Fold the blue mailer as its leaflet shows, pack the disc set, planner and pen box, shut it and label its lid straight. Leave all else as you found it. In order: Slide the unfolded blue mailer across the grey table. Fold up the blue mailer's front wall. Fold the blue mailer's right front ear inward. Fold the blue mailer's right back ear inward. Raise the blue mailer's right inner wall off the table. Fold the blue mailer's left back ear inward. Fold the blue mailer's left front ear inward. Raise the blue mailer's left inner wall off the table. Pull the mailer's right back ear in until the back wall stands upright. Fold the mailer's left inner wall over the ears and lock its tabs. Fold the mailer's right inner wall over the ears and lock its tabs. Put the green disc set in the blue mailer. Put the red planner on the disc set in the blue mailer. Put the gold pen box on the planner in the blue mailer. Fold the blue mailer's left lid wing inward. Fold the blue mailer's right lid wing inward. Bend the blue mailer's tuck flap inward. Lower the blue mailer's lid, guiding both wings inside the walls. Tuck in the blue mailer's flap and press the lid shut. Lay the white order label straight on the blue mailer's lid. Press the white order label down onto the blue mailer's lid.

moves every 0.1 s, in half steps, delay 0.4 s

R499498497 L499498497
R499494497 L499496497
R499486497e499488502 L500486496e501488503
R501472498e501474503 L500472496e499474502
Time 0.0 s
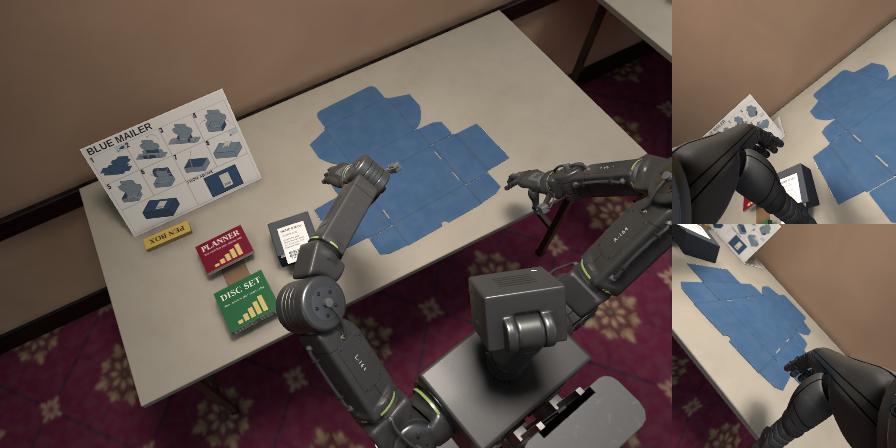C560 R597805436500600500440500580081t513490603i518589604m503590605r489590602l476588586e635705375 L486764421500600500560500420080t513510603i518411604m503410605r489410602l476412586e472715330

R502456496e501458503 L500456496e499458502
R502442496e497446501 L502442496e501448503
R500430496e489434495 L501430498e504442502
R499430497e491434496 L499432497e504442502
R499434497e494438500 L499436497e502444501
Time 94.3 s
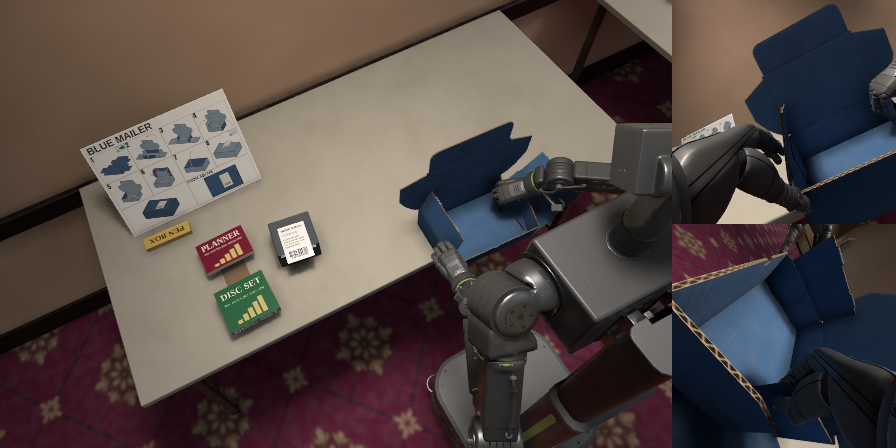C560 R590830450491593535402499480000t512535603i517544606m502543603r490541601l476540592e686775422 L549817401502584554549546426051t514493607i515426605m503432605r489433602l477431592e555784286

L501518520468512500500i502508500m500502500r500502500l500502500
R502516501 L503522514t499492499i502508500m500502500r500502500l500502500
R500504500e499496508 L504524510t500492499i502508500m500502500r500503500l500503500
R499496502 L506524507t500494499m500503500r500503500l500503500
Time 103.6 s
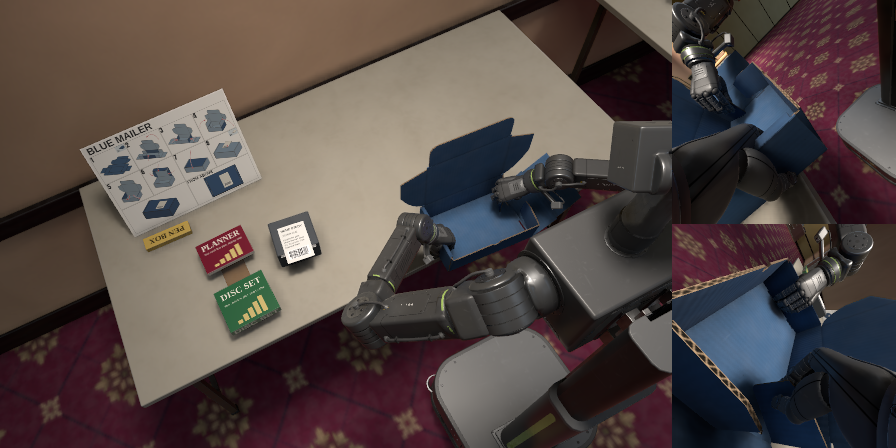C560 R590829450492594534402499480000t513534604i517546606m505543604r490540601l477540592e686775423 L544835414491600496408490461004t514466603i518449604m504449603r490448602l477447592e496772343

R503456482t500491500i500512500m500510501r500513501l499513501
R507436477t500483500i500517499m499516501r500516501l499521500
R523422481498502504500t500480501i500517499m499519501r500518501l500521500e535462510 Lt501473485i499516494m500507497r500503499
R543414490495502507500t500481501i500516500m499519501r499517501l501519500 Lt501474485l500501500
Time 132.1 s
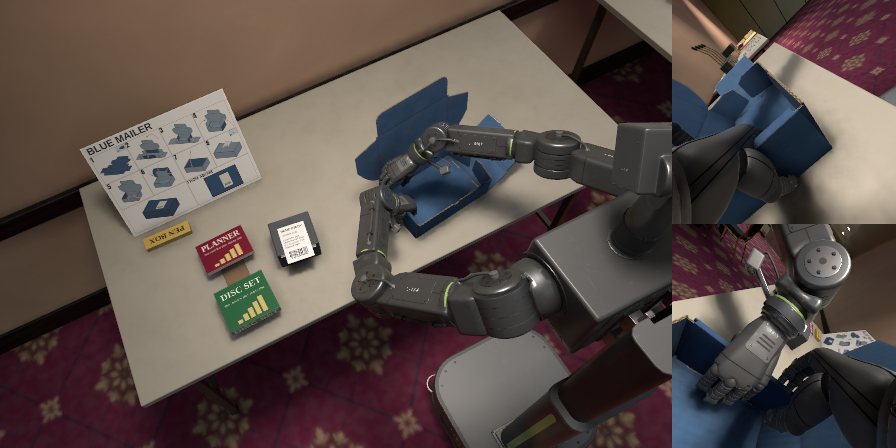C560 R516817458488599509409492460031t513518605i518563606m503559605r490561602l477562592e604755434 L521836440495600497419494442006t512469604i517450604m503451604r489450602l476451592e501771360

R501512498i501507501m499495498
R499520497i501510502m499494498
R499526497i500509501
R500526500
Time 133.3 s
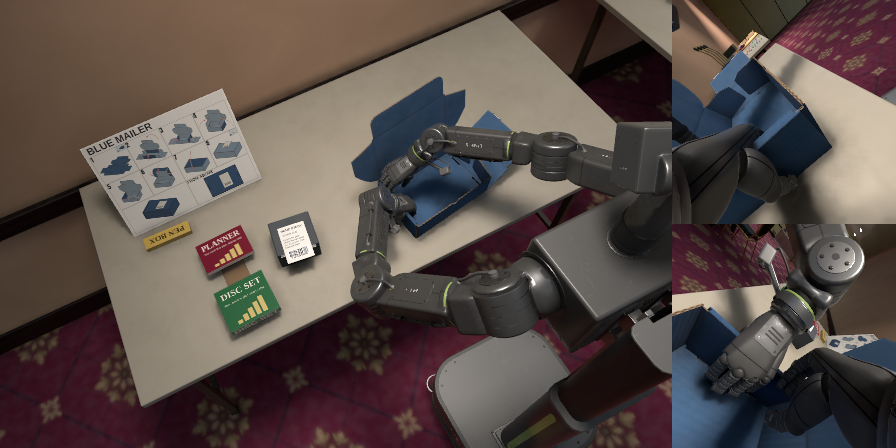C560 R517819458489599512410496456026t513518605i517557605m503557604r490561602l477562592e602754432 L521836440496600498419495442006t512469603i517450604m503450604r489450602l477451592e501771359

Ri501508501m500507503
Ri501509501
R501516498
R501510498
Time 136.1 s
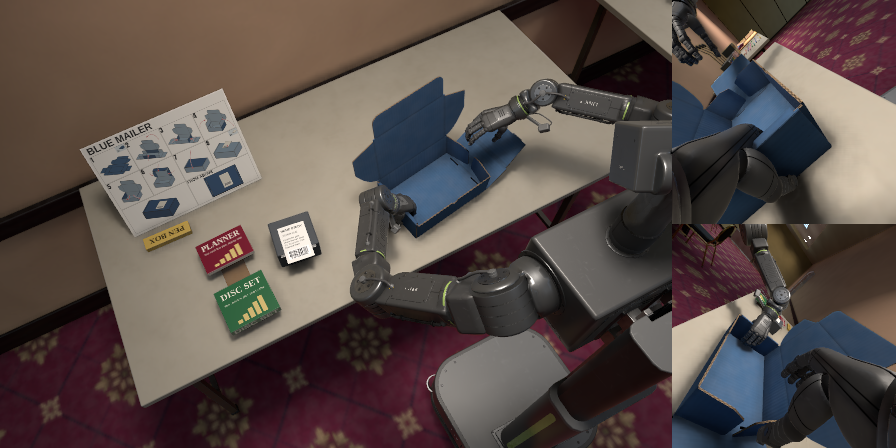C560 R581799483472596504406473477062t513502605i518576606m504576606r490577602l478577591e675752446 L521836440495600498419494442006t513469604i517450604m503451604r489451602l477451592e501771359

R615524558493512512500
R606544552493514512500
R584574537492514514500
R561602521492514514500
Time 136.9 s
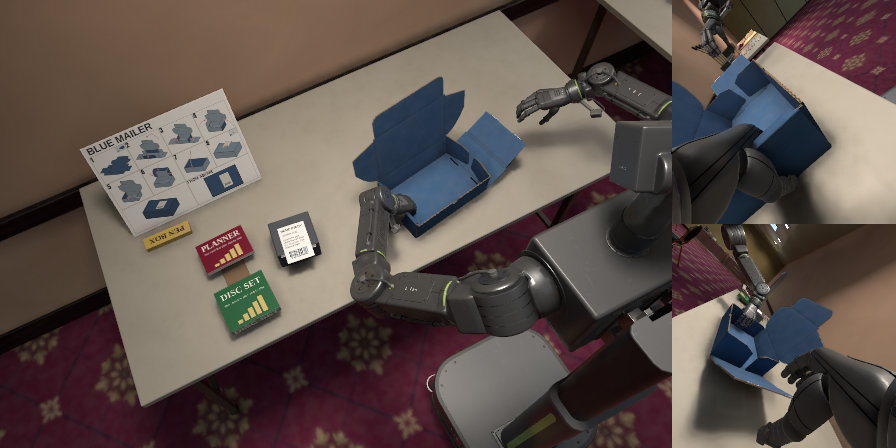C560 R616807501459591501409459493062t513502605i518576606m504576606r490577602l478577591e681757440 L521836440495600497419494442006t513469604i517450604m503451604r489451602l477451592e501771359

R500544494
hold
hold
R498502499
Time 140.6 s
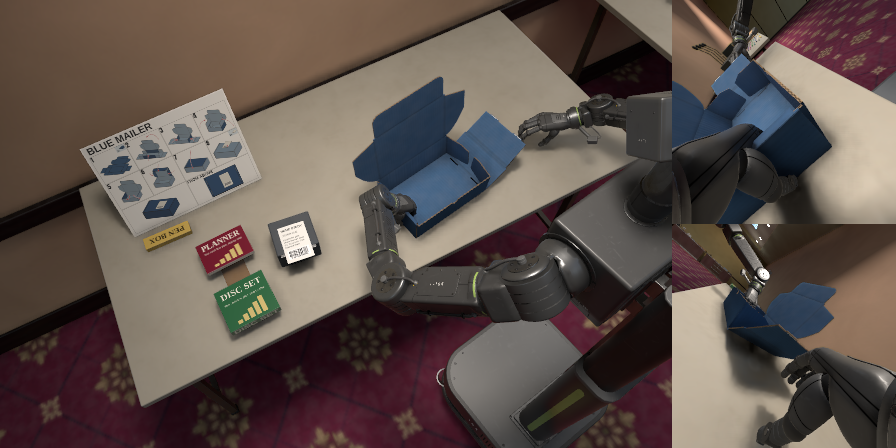C560 R619829502453588501412453501062t513502605i518576606m504576606r490577602l478576591e695763452 L521836440495600497419494441006t513469604i517450604m503451604r489451602l477451592e512771360

R494500498499498502500i500501500r500498500l499500500 L498500499500500500500t501489496i500502500m500503499r501502500
R490498498500498504500t500507500i500497500m500498499r500496500l499498501 Lt503478490i500508497m500506498r501503499l500501500
R481496494501494509500t500501500i500499500m500498500r500499500 L498502499t505469483i500513495m500509497r501505498
R474494494499492513500t500503500i500496500m500495500r500496500l500497500 Lm501509496
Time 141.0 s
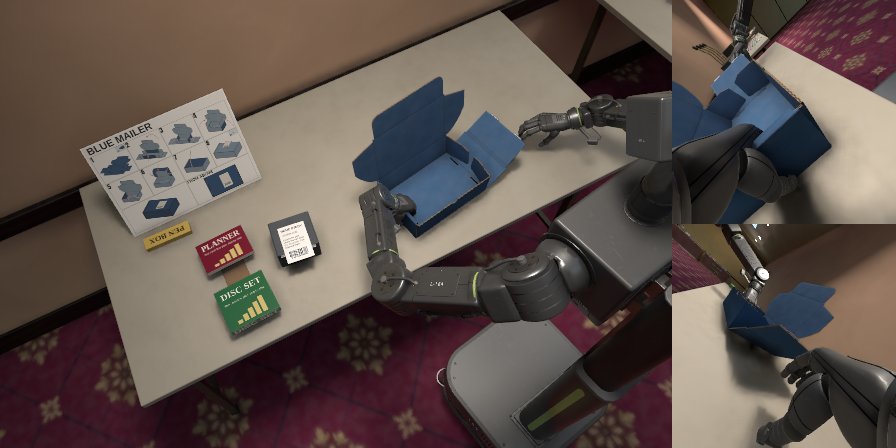C560 R619829501453588501412453502062t513502605i518576606m504576606r490577602l478576591e696763451 L521836440495600498419494441006t513469604i517450604m503451604r489451602l477451592e512771360

R469494492499490517500t500503500i500496500l500498500 Lt504470483i499513495m501510496l500502499
R465496490499490519500m500495500r500496500l500497500
R463496491499490519500t500503500i500496500m500496500r500497500 Li499513494m500510495
R461496490499488519500t500503500i500496500m500495500r500496500l500496500
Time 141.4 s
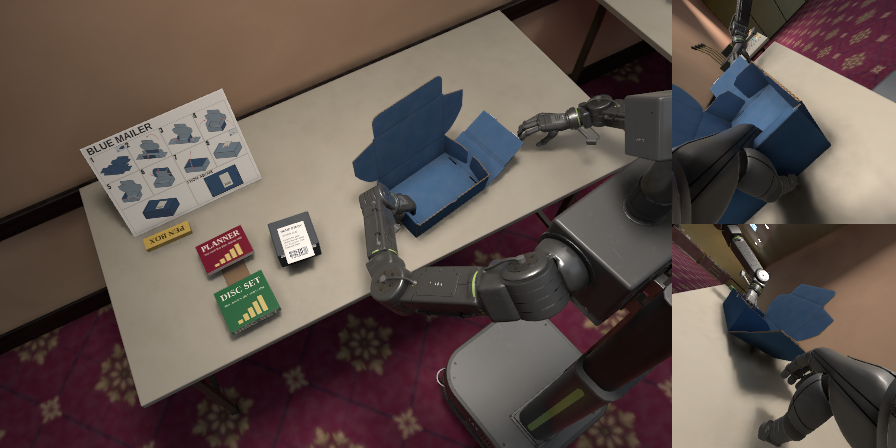C560 R618829501451587500413451501057t513505605i518575606m504575605r490574602l477575592e695764451 L520836441494600498419494442004t513468603i518451604m503451605r490451602l477452592e512771360

R460496492499488519500t500503500i500496500m500497500
R463494491499488517500i500499500m500499500r500499500l500500499
R462482487500488511500t500511498i500494499m500498499l500502500
R465468481502488501500t500497500i500503500m500504500r500504500l500505500
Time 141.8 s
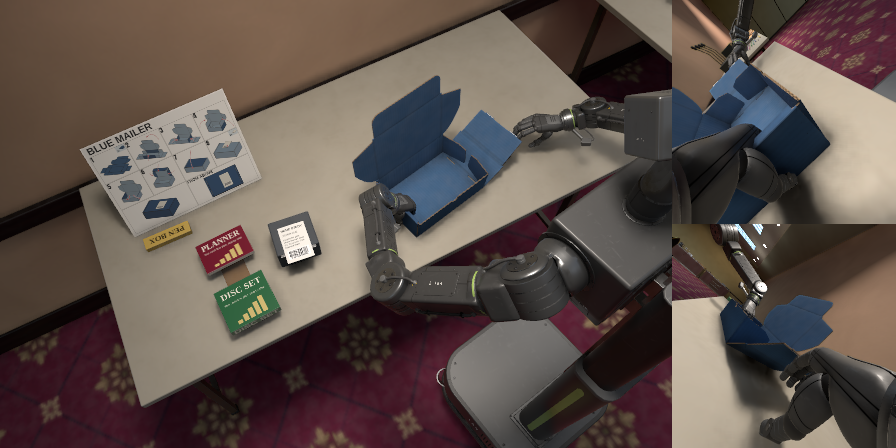C560 R612828500442581496419442496048t513508605i517570606m504569605r490570602l477570592e689768452 L520836441494600498419494442003t513468603i517451604m503452605r490452602l477453591e512771360

R466458477503486493500t500494500i500506500m500506500l500502500
R466454477503484488500t500495500i500503500m500503500r500500499l500499500
R468454478503482486500t500495500i500504500m500506500r500503500l500501500
R468458478503482486500m500506500
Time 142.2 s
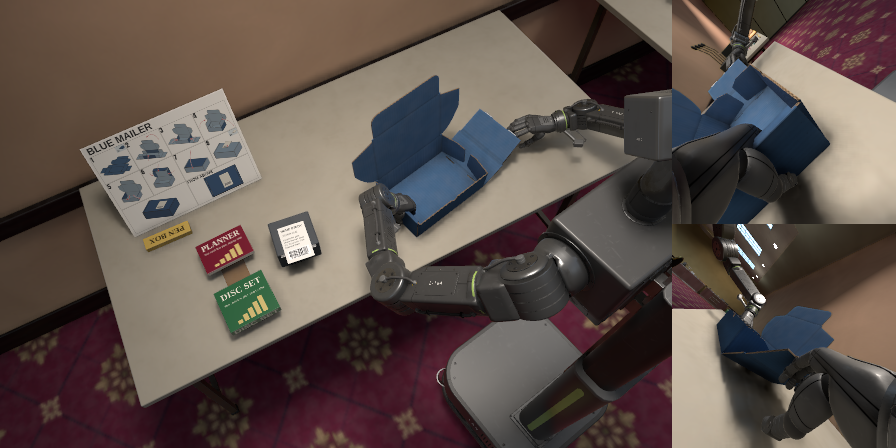C560 R606826498436576492424435491038t513515604i517565605m504566605r490568602l477570592e684770453 L520836441494600498419494442003t513468603i518451604m503452605r490452602l477453591e512771360

R475464483503486488500m500506500
R479474487502490490500 Ll501500500
R489484491
Rm501500500
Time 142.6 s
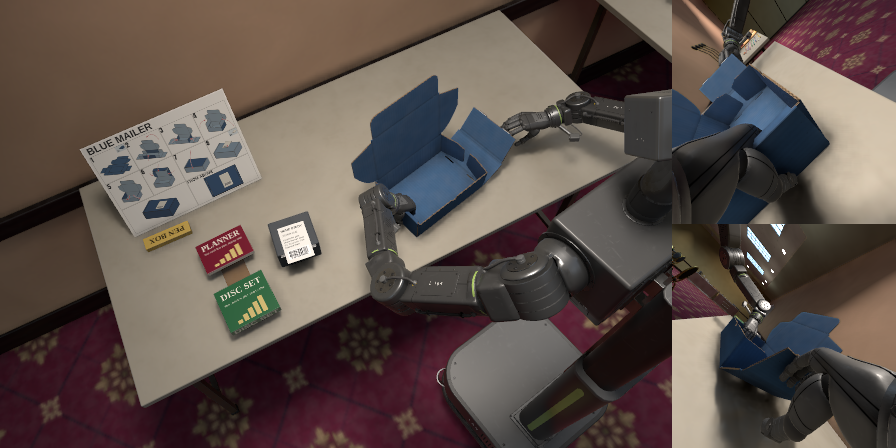C560 R601820495440579488422439484049t513509604i517570605m503571605r490570602l477571592e685767455 L520836441494600498419494442003t513468603i518451604m503452605r490452602l477453591e512771360

R499496497500498500500m500498500
Rm500497500
hold
hold
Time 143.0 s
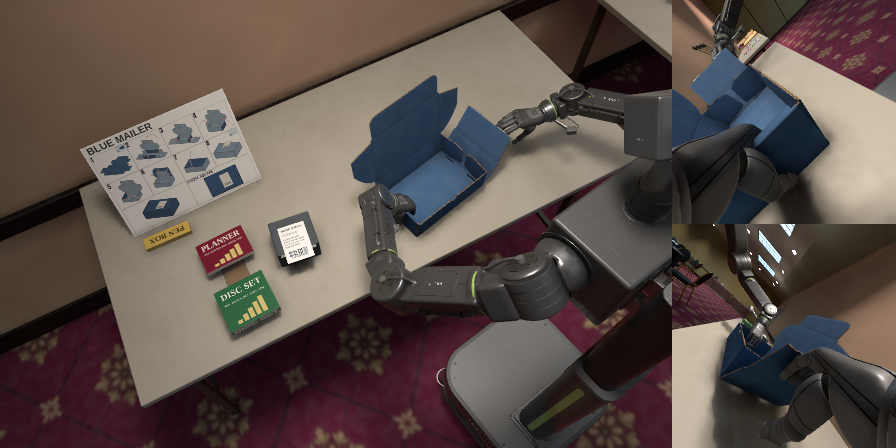C560 R598816493446583485420444478056t513506605i518573606m503576605r490573602l477573592e685763458 L520836441495600498419494442003t513468603i518451604m503452604r490452602l478453591e512771360

R494494498501496498500t500498500i500502500m500502500r500502500l500504499
R486490498502492494500t500497500i500503500m500503500r500504500l500505499
R470482499504486491500t500497500i500503500m500503500
R457476500505480487500t500497500i500503500m500503500r500503500l500502499
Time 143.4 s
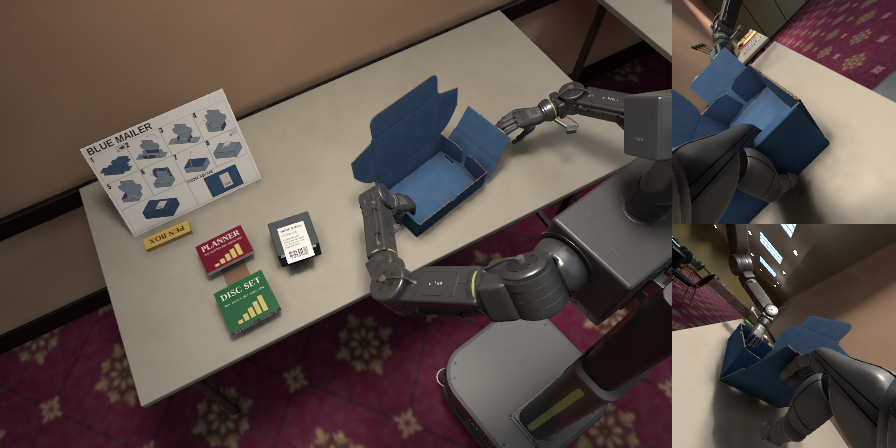C560 R598816493446583485420444478055t513506605i518573606m504573605r490573602l477573592e685763458 L520836441494600498419494442003t513468603i518451604m503452604r490452602l478453591e512771360

R446468499506474485500t500497500i500503500m500503500r500503500l500502499
R441466497507470483500
R441470491507470483500
R443476481508472486500t500499500
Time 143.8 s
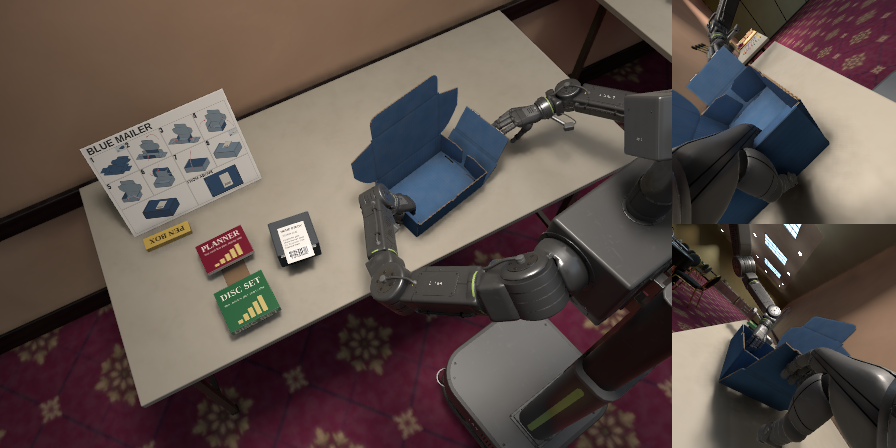C560 R595814493449585483420447473061t513503605i518576606m503576605r490577602l477578591e683763459 L520836441494600498419494442003t513468603i518451604m503452604r490452602l478453591e512771360

R444480473507472488500m500501500
R446482469506472490500
R446486467506476492500
R447492465505478493500m500501500
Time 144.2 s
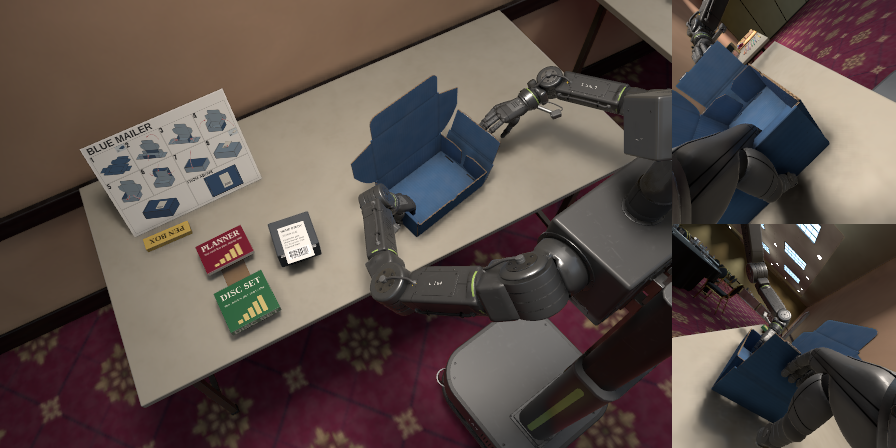C560 R586810493460589479421455459065t512500605i518578606m503578605r490579603l478578591e674760465 L520836441494600498419494442003t513468603i518451604m503452604r490452602l478453591e512771360

R449500462
R451510462502492496500m500502500
R455520462501496498500m500501500
R458530465i500503499
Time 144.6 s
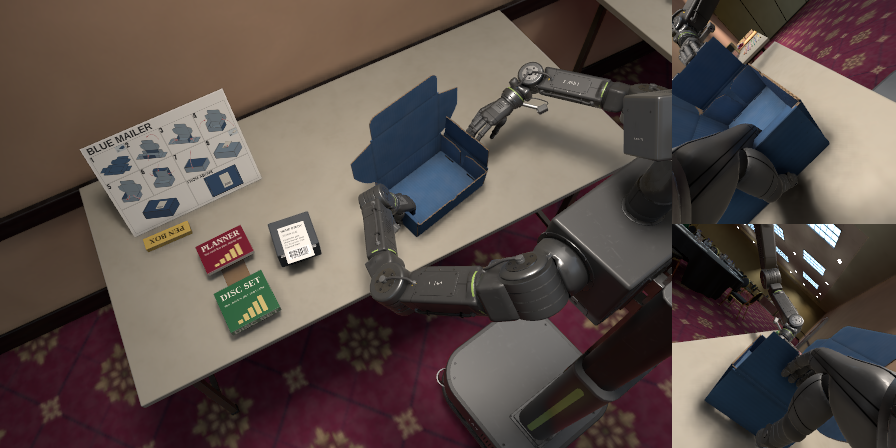C560 R578807488468592477425460446066t512500605i518578606m503578605r490579603l478578591e664758468 L520836441494600498419494442003t513468603i518451604m503452604r490452602l478453591e512771360

R464540468503500499500m500501500
R468548472504500495500i500504499
R475552477508500490500
R482554482512500486500i500500501
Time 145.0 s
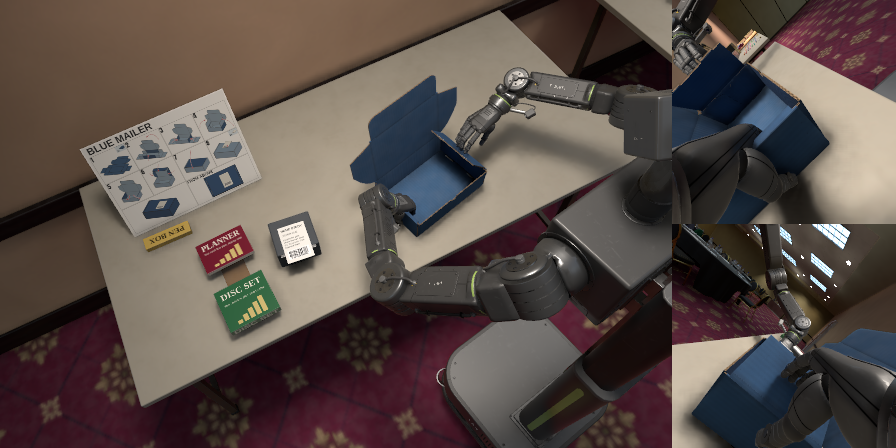C560 R571809483471593476428462442065t512500605i518576606m504578605r490579603l478578591e658759468 L520836441495600498419494442003t513468603i518451604m503452604r490452602l478453591e512771360

R488548487513500484500
R494542493512500486500m500502501 Lt503470483i499514494m501510495r500503499l499500500
R501536498509500489500i500499500
R506532502508500490500t500502500m500497500r500498500l499499501
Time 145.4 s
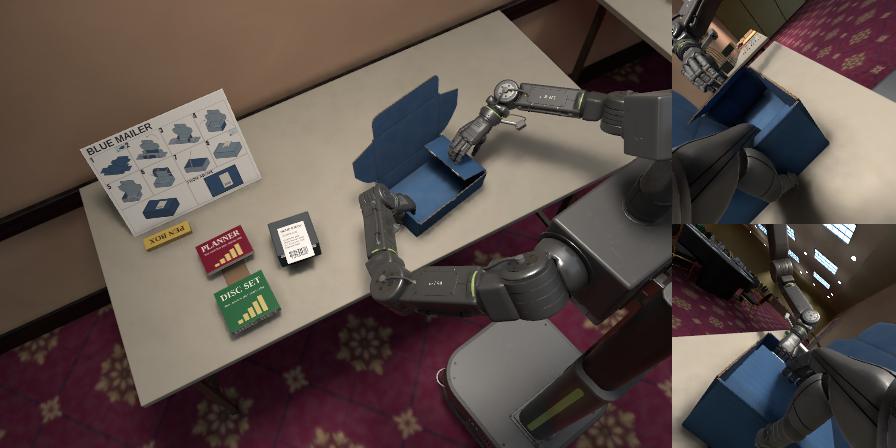C560 R565818479474594479426467441067t512500605i518580605m503578605r490579603l477578590e652762466 L520836441494600497419494442003t513468603i518451604m503452604r490452602l478453591e512771360

R507526503509500489500t500504500i500497500m500496500r500496500
R507522503512500487500t500504500i500501500m500501500l500496501
R507516505512500487500t500504500m500501500r500496500l500496501
R508514506512500487500t500504500r500500499l500494501
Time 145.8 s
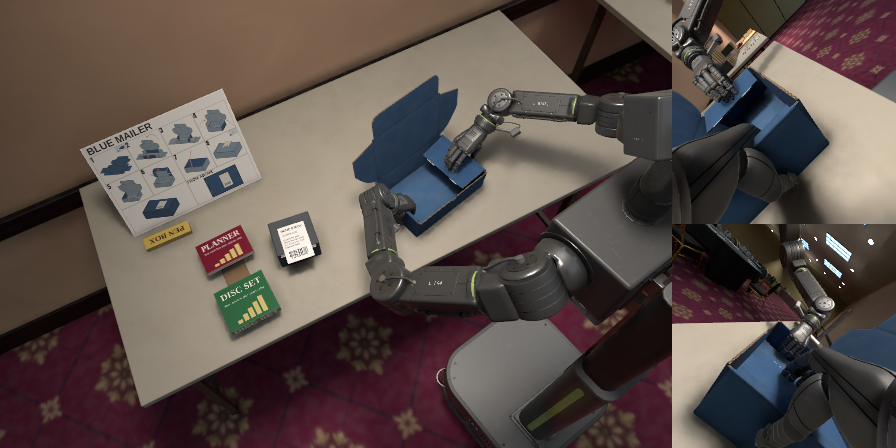C560 R565823478480597484424475440068t512500605i517579606m503580606r490579603l477579590e650763466 L520836441494600497419493442003t513468603i517451604m504452604r490452602l477453591e512771360

R507514505509500489500t500504500r500501500
R507514503510500487500t500504500l500496500
R506516502511500485500t500504500
R503518499513500484500t500504500l500496500
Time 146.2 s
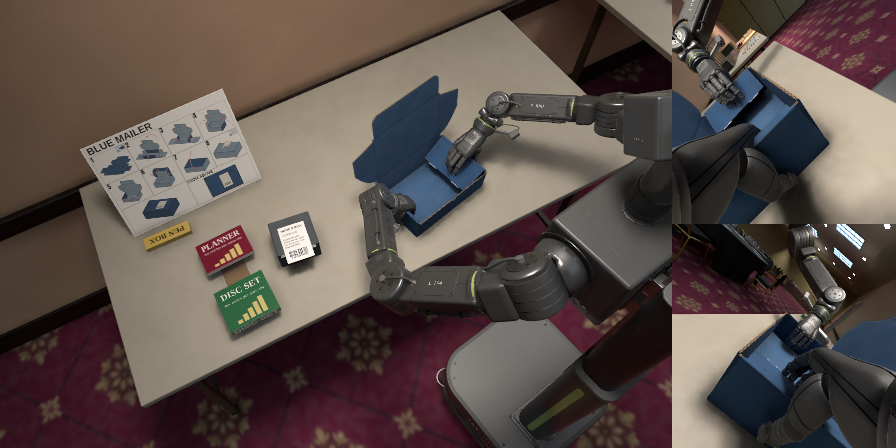C560 R566827479486598489423483438063t513504605i517580606m503580605r490576602l477574592e649762466 L520836441494600497419493442003t513468603i516451604m504452604r490452602l477453591e512771360

R501522498514500482500t500504500
R499524497514500482500t500499500l500502500
R499530497514500482500t500506499i500496500m500497500l500509499
R501530498513500484500
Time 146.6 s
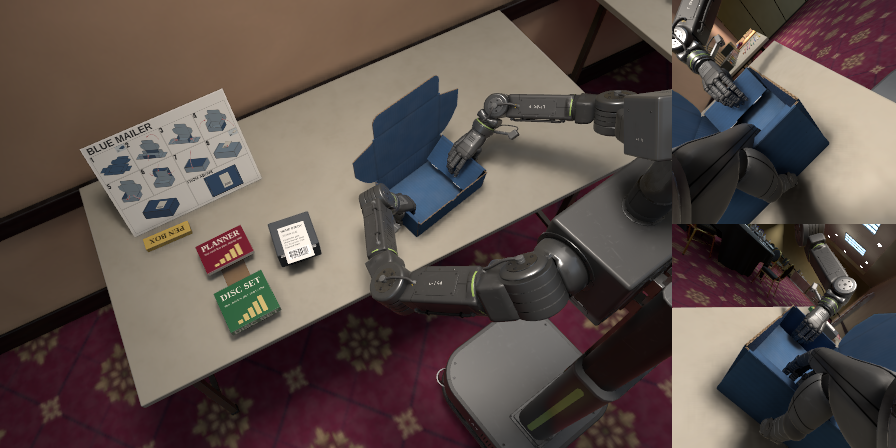C560 R568829480493600494422491438059t513509605i517581605m503580605r490578602l477569592e648761467 L520836441494600497419493442003t513468603i516451604m504452604r490452602l477453591e512771360

R501522498510500487500t500506499i500496500m500497500l500504500
R503512499t500505500i500496500m500496500l500498501
R504506502t500504500i500496500m500496500l500498501
R504504502i500496500
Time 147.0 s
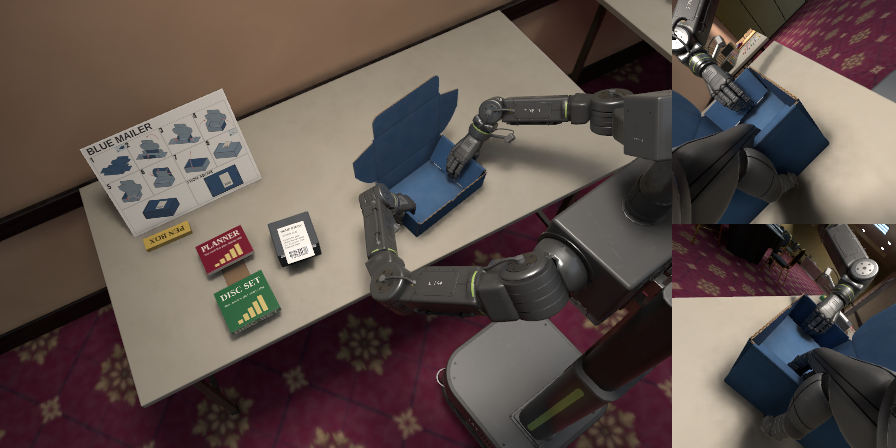C560 R568833480503600502422503437053t513513604i517579605m503579605r490577602l477574591e645760467 L520836441494600497419493442003t513468603i516451604m504452604r490452602l477453591e512771360

R504504502 Lt502471484l500501500
Rt500503500i500495500m500496500l500501500
R504502500
Rt500503500m500496500
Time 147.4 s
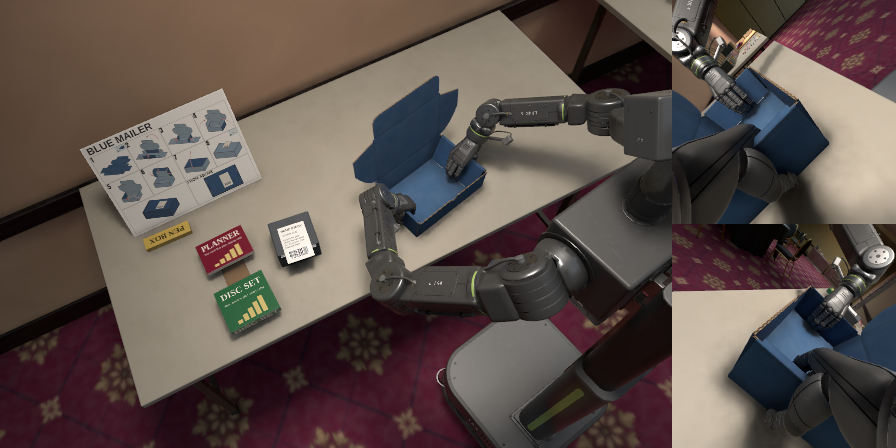C560 R568835481507600505422508438044t513519604i517575605m503576605r490577602l477574592e643760467 L520836441494600497419493442003t513468603i516451604m504452604r490452602l477453591e512771360

Rt500504499i500495500m500496499
Rt500505499i500494500m500495499r500499500
Rt500505499i500493500m500495500
Rt500505499i500493500m500495500
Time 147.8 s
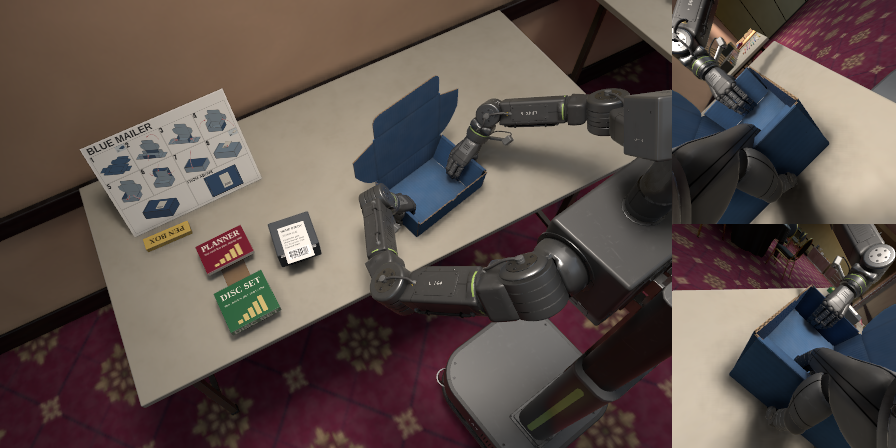C560 R568835481507600505422509438039t513522604i517573605m503573605r490577602l477575592e643760467 L520836441494600497419493442003t513468603i516451604m504452604r490452602l477453591e512771360

Rt500507499i500493500m500495500r500499500
Rt500509498i500493499m500495499
Rt500510497i500493499m500495499r500498500
Rt501512496i500492499m500495499
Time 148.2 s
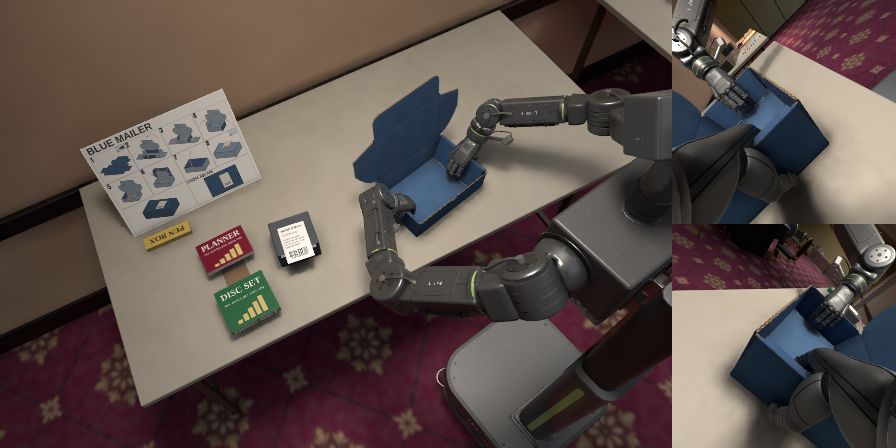C560 R569835481507600505422509438032t513525603i517569605m503570605r490577602l477575592e643760467 L520836441494600497419493442003t513468603i516451604m504452604r490452602l477453591e512771360

Rt501506499i500496500m500498500r500499500
R499500497t500501500i500500501m500501500r500501500
R497500497t500499500i500502500m500502500r500502500
R497500497t500498500i500502500m500502500r500503500l500502499
R497500497t501507498i500493499m500497500r500495500l500496500
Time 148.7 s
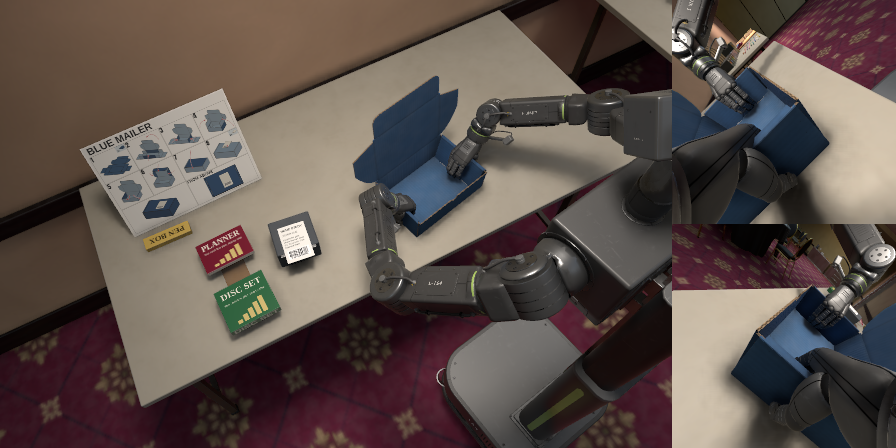C560 R569835481507600505422509438027t513527603i518566605m503566605r490575602l477575592e643760467 L520836441494600497419493442003t513468603i516451604m504452604r490452602l477453591e512771360

R499500497502500501500t502521493i500484498m500492499r500488500l500490500
Rt504532485i500478495m500489498r500486500l499490499
Ri499482496
R499500497t504530485i499482495m500491498r500494500l499497499
R501498498
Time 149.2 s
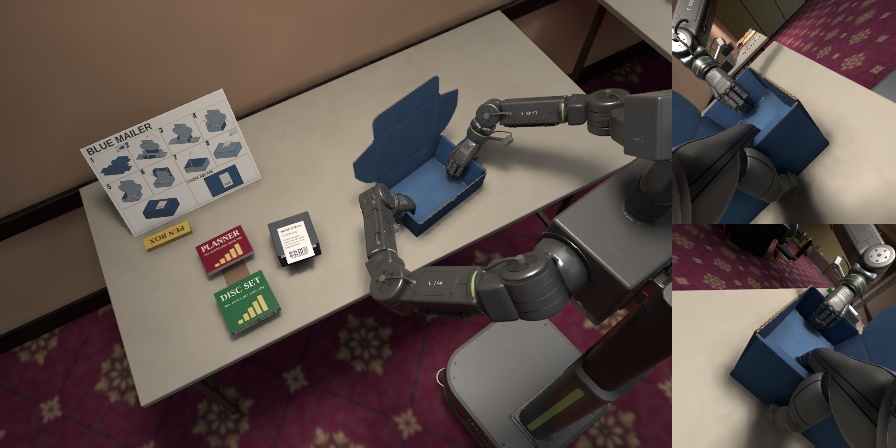C560 R568835481507600505422509438031t513525603i518568606m503568605r490576602l478573592e643760467 L520836441494600497419493442003t513468603i516451604m504452604r490452602l477453591e512771360

R500498500
R501498498i500487497m500496499
R501498498t504528485i500485496m501494498r500497500l500497500
R499498497i500484496m501493499
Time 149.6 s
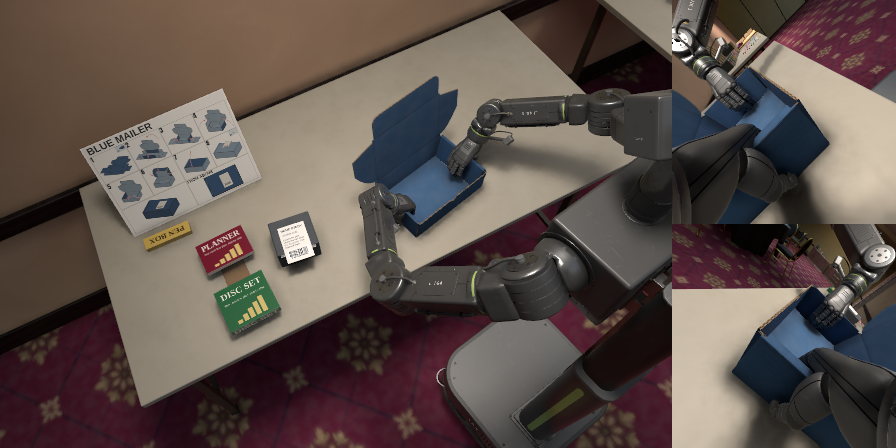C560 R569835481507600505422509438018t513530603i517560605m503561604r490561603l477562591e644760467 L520836441494600497419494442003t513468603i516452604m504452604r490453602l477454591e512771360

Rr500497500l500497500
Rt503526486
Ri499488496
hold
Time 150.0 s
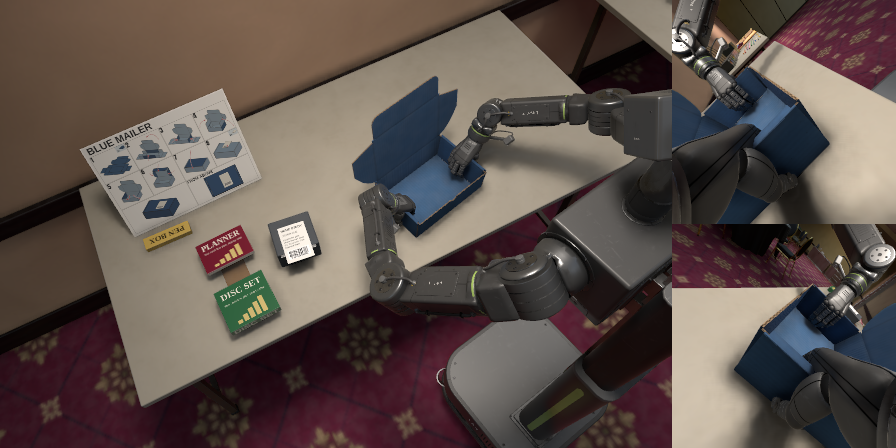C560 R569835482507600506422509438013t513533602i518558605m503559604r490560603l477561591e644760467 L520836440494600497419494442003t513468603i516452604m504452604r490453602l477454591e512771360

hold
R496496494497500501500t502514493i499494498m500499499
R497496497t500501500i500499500m500499500 Lr500502500l500499500
R499498497493500501500t500499500i501500500m500501500
R504498502493500501500t500501499i501500500l500499500
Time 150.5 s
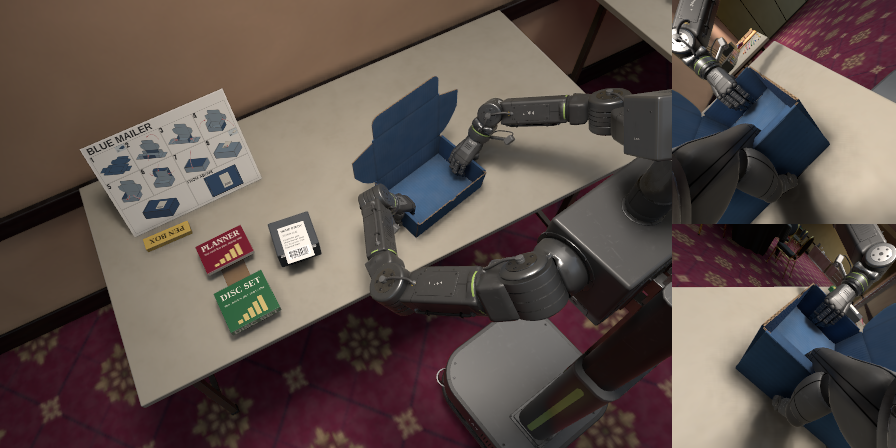C560 R570835482507600506422510438007t513535602i518554604m504556604r490557602l477558592e644760467 L520836440494600497419494442003t513468603i516452604m504452604r490453602l477454591e512771360

R507500505491500501500m500501500
R508500508491500501500m500498500 Lr500503499l501501500
R510500508489500500500t501503499m500496500
R510500508489500500500m500497500
R510504508487502499500t501504500m500497500
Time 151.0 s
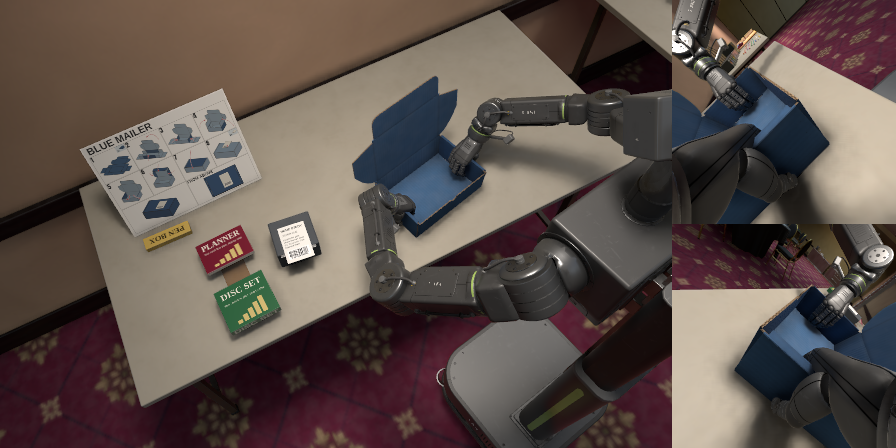C560 R569835482507600504423508437011t513532602i518555605m504556604r490557602l477558592e643760466 L520836440494600497419494442003t513468603i516452604m504452604r489452602l477453591e512771360

R508508508488502497500t501504499m500497499
R508512508486504497500i499499500
R508514508484504496500m500496499
R508516506t501505498m500496499
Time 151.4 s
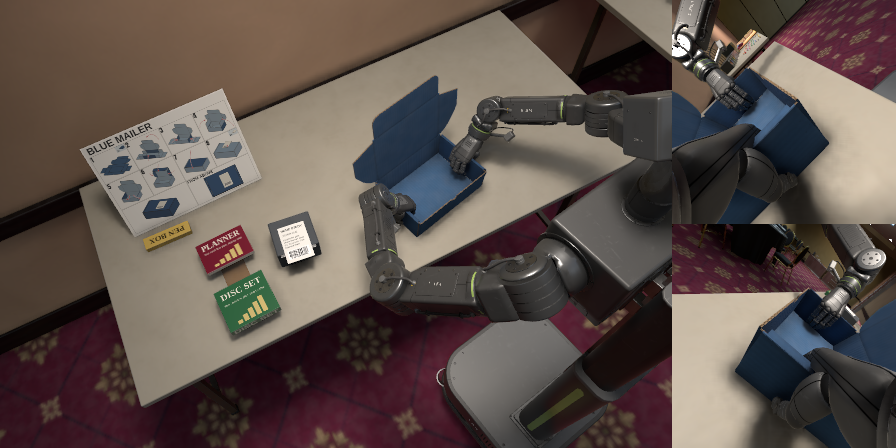C560 R570835482507600499423505436010t513533602i518555605m504555605r490557602l477557592e642761466 L520836441494600497419494442003t513468603i516451604m504452604r489453602l477453591e512771360

R510518506486504497500t502506498
R510518506i501499500 Lt501472485m500511494r501505498
Rt502507497i501498499m500497498
Rt501508497i500498500
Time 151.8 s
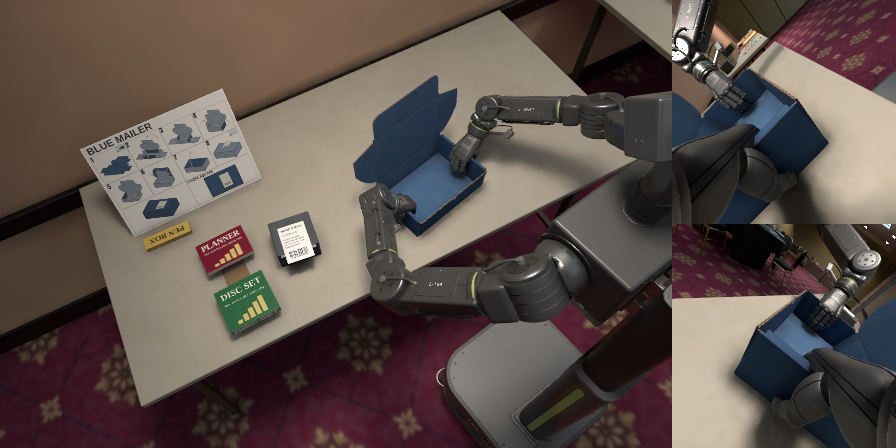C560 R570835483508600496423503436010t513532603i518555605m504554605r490557602l476557592e639761465 L521836441494600498419494442003t513467603i516451604m504451605r489452603l477453591e512771361

Rt501508497
R511516505487506495500t501509497i500498500
Rt501509496
Rt501510496i500498499
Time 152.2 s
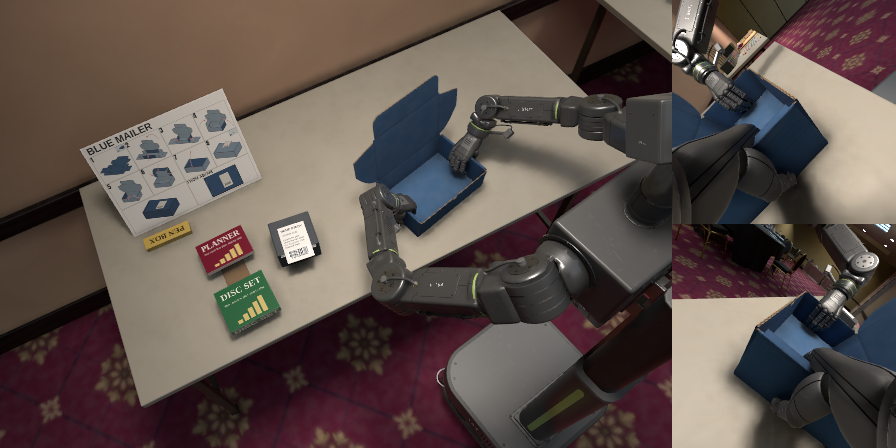C560 R570835483507600495424502435009t513532603i518553605m504553604r490557602l476557592e637761465 L521836441494600498419494442003t512467603i516451604m503451605r489452603l477453592e512771361

R511518505
Ri500497500
R511520505t502511496i500497500
R514524503t502511495
R514526503t502512495i499497499
R514528502t502513495
Lt502473485i501516493
R514528502t502514494i500497498
Li499515493
Rt502515494 Li496512495l499500500
Ri500497499
Rt502515493 Li498514493
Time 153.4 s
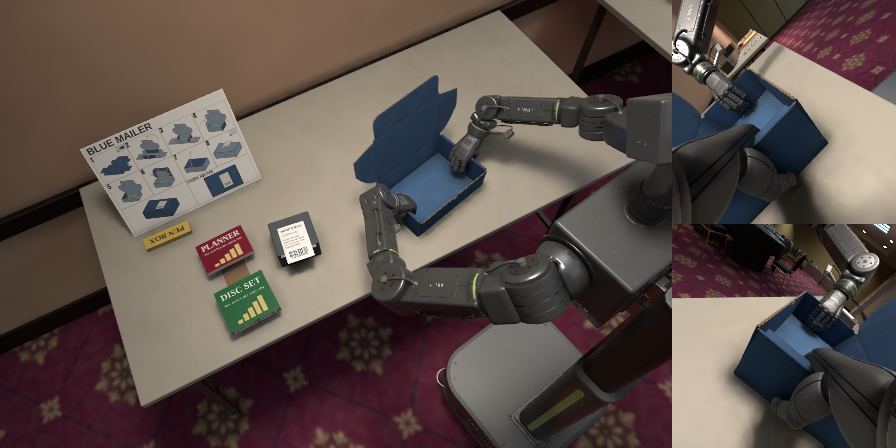C560 R570835483506600495424502435008t513532602i518552605m504553604r490557602l476557592e638761465 L521836441494600498419494442003t513467603i520451604m503451605r489452603l477453592e512771361

hold
Rt502516493 Li500516492l501501500
hold
R514528502i500496500
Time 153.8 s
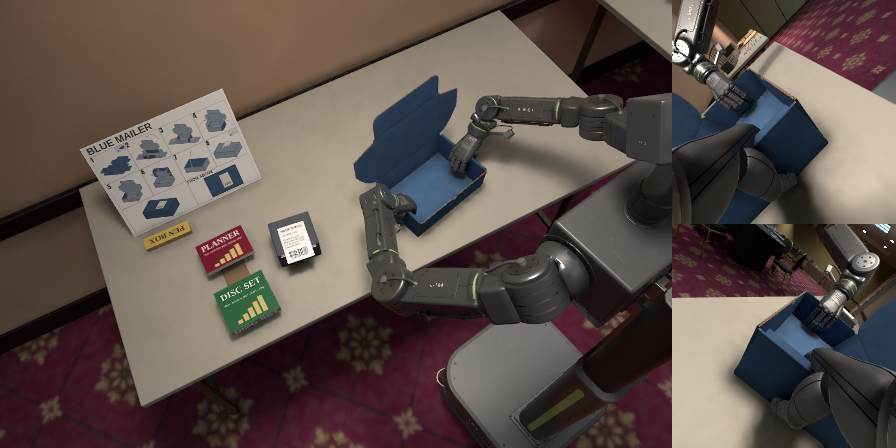C560 R570835483506600495424502435008t513532602i518552604m504553604r490557602l476557592e638761465 L521836440494600498419494442003t513467603i517450604m503451604r489452603l477453592e512771361

R514530502489506491500t502517493 Li498514494
R514530502489506489500
R515532500493504486500
R515534500493504484500t502517492m501497499
R515534500493504484500t503517492
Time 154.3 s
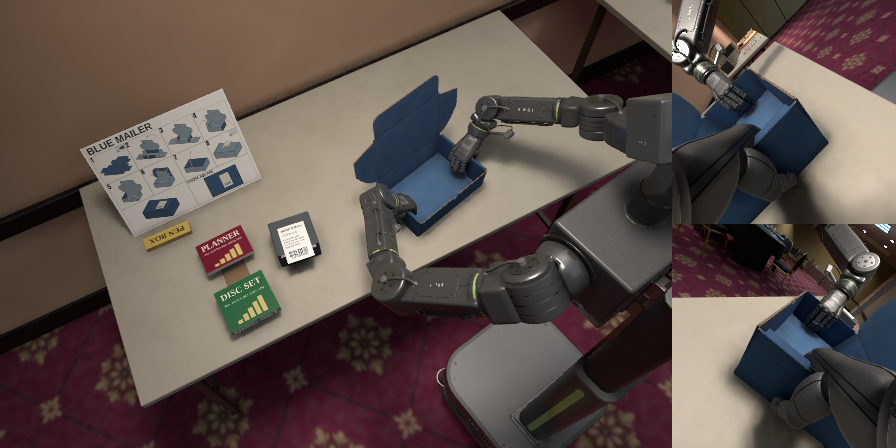C560 R570835483506600495424502435008t513532602i518553604m504553604r490557602l476557592e638761465 L521836441494600498419494442003t513467603i520451604m503451604r489452603l477453592e512771361

R516536498493504484500i499495498
Ri499494498m500496499
Rt502517493
Ri500493498
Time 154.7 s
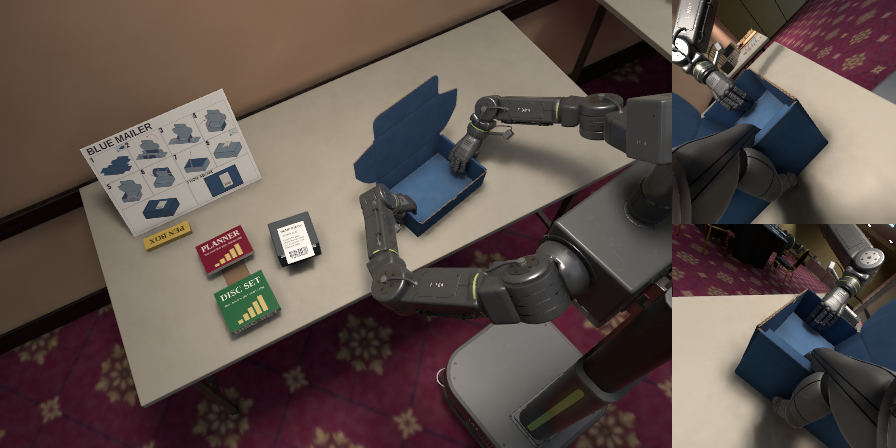C560 R570835483509600498424505435007t513534602i518553605m504554604r490557602l476557592e638761465 L521836441494600498419494442003t513467603i519450604m503451604r489452603l477453592e512771361

Rt503517492m499495499
Ri500492498
Rm499494499
Rt503516492i499492497
Rt501507498i499495499m500498500r500496500l501498500
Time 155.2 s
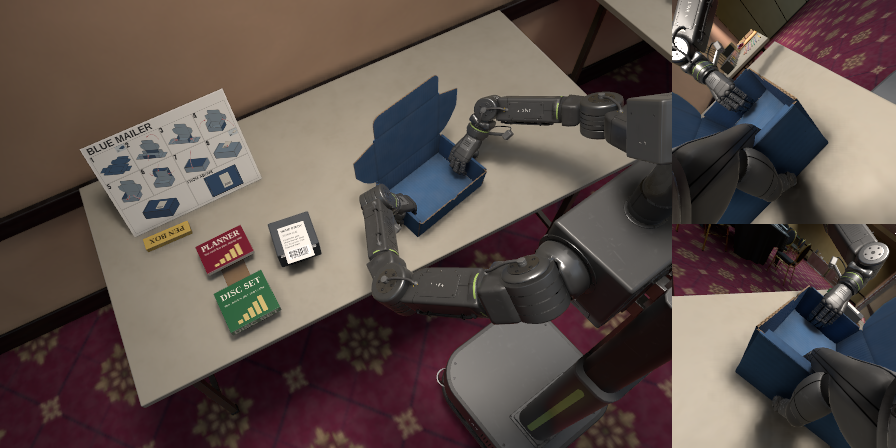C560 R570835483511599499424508436007t513535602i518554605m504554604r490557602l476557592e638760465 L521836440494600498419494442003t513467603i519450604m503451604r489452603l477453592e512771361

Rt502514495i499491498m500496499r500493500l501495500
Rt504524488i499485495m500493497 Lt502474486i498515493r500506498l501500499
Rt504528484i499483493m500491497r500493498
Ri499482493r501492497l502498500
R516530498i499483493
R516522498 Li501516493r501505498
R515516500
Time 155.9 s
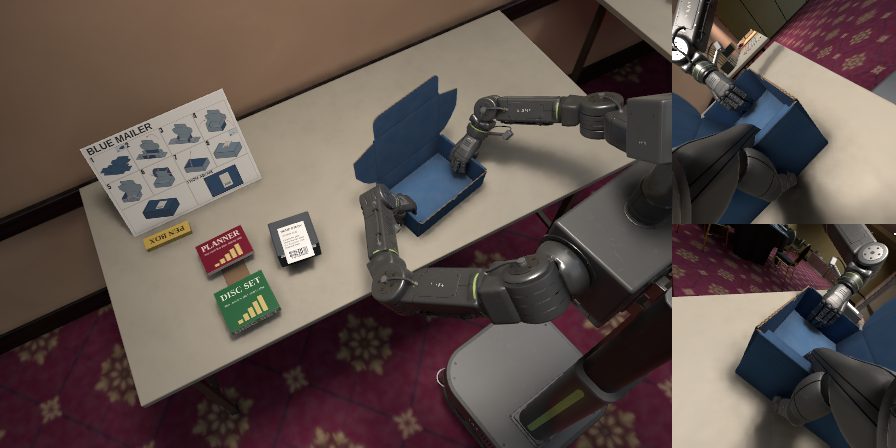C560 R570835483511599499423507436007t513534603i518553605m503554604r489554603l475553592e638761465 L521836440494600498419494442003t513467603i518450604m503451604r489452603l477453592e512771361

R513510499 Ll499499500
R513510499
hold
R513514499t505528483i500482493m501491496l502498499
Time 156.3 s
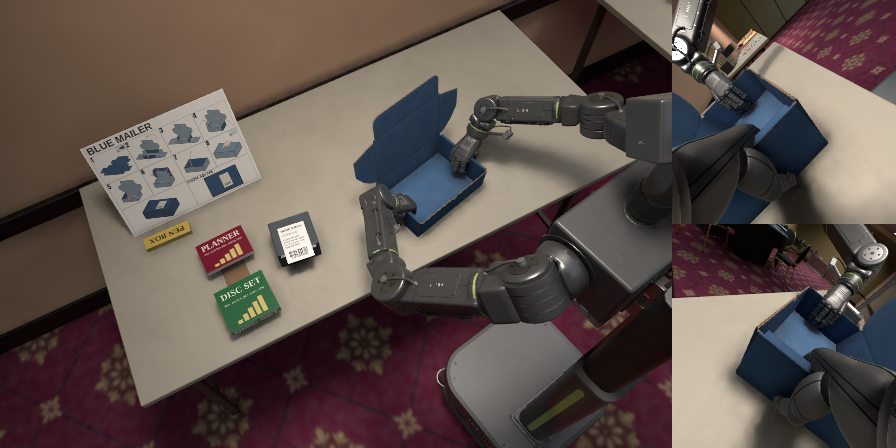C560 R570835483511599498424507436006t512535603i517553605m503554605r490553603l476553592e638760465 L521836441494600497419494442003t513467603i517450604m503451604r488452603l478453591e512771361

R513520499
R512524498
R512530498r500494498l501499500
R513532499
